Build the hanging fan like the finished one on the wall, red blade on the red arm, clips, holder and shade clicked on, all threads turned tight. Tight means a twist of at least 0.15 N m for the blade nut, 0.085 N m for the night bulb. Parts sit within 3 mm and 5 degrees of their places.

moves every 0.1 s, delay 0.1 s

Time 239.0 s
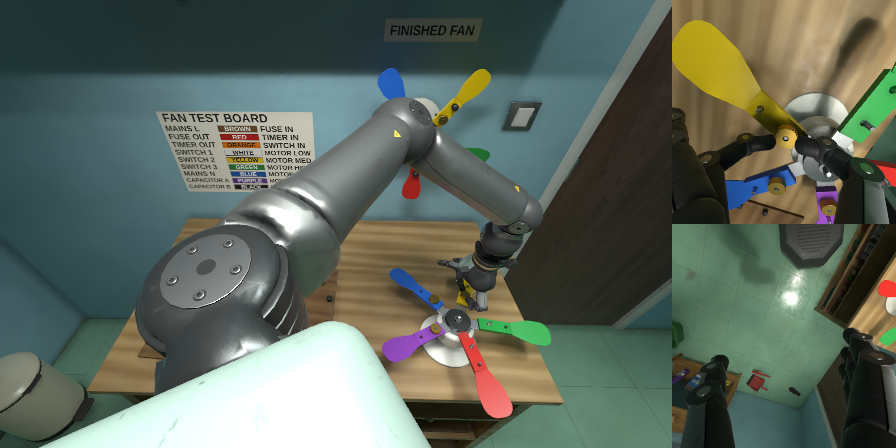C542 R631579221499600499457500590126t500425645i523574647m500574647r477574647e590496158 L581664362498600507525507403019t500521628i523397629m500484629r477397628e522548359 E564542

L498497499500444499500t500507501m500492501r500499500
L498498498500443499500t500505501i500501501r500499499
L498499499500443499500
L499499499499444500500
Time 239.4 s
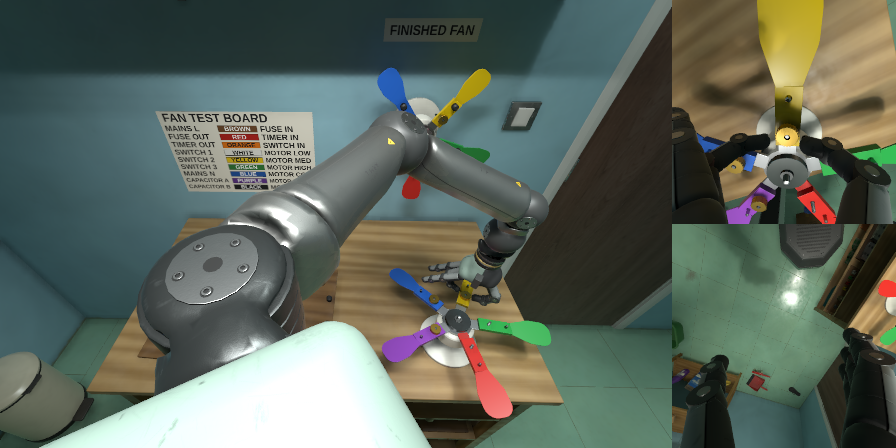C542 R631579221499600499457500590126t500425645i523574647m500574647r477574647e590496158 L581663361494600503588507453031t500526628i523398630m500477630r477397629e521553360 E564542

L499500498499444500500m500499500r500498498
L499500498500444499500m500499500
L499499499500444499500
L500499499499444499500e496509501
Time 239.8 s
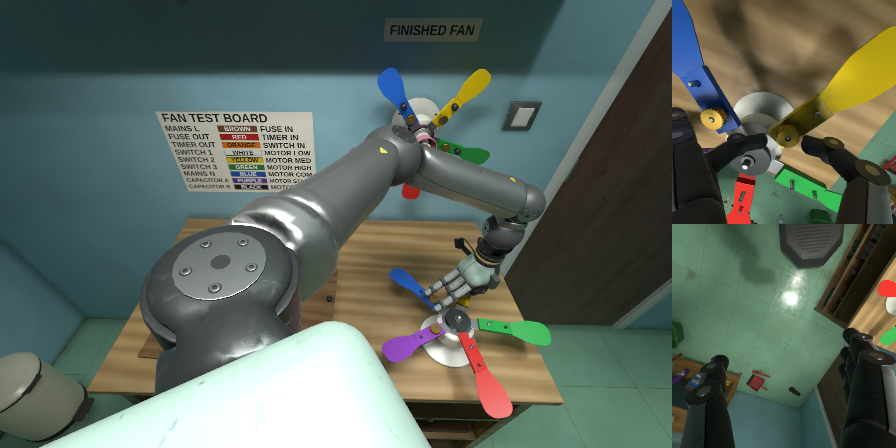C542 R631579221499600499457500590126t500425645i523574647m500574647r477574647e590496158 L581663361494600498593507536034t500527629i523398630m500475630r477400631e518559361 E564542

L499499499499444500500e498502501
L500499498500444500500
L500499498500444499500
L500499499499444499500
